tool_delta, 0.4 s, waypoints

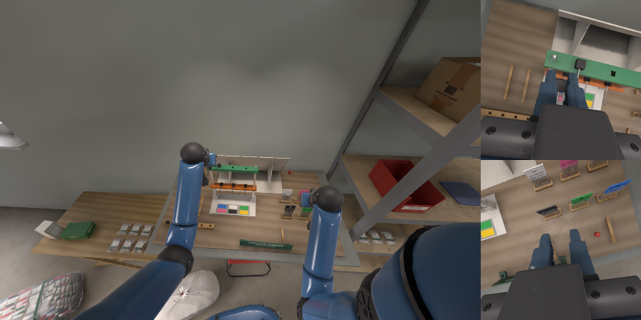R 276 613 381, 10 88 47, 98 0 -20, 24. L -140 535 536, 4 80 60, 100 -3 -2, 15. Base. Head -12 44. Camera 1673, 0 69 72, 100 0 0

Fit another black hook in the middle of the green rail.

R500500500 L526584520500489506485 B500500500
